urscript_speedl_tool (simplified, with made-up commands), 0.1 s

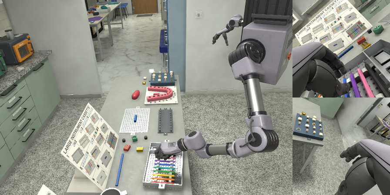R 571 614 1879, 0 100 0, -78 0 62, 96, tips 15 -12 123, 26 105 124, 5 106 125, -16 106 122, -40 102 103. L 17 892 900, -37 93 5, 92 37 -14, 19, tips 15 -30 124, 22 -64 125, 5 -64 125, -11 -40 66, -27 -37 59. Base. Camera 946, -4 50 87, 100 8 0

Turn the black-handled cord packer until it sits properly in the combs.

right: speedl(in_tool([0.000, 0.000, 0.000, 0.00, 0.00, 0.00]), a=5)
right: rq_move(0)
right: set_thumb([0.000, 0.000, 0.000])
right: set_index([0.000, 0.000, 0.000])
right: set_middle([0.000, 0.000, 0.000])
right: set_ring([0.000, 0.000, 0.000])
right: set_little([0.000, 0.000, 0.000])
left: speedl(in_tool([0.115, 0.001, 0.005, 0.00, 0.00, 0.00]), a=5)
left: rq_move(204)
left: set_thumb([0.000, 0.000, 0.000])
left: set_index([0.000, 0.000, 0.000])
left: set_middle([0.000, 0.000, 0.000])
left: set_ring([0.000, 0.000, 0.000])
left: set_little([0.000, 0.000, 0.000])
set_base([0.000, 0.000, 0.00])
